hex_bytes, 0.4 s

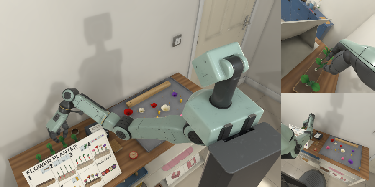R -453 1030 766, -3 100 -5, -68 -5 -73, 10, tips 19 36 149, 21 77 150, 8 53 89, -13 49 80. Base. Camera 1215, -1 67 74, 100 1 0

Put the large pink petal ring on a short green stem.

85870B6948127EC8ABEA9800800800800800800800800800800800800800800800
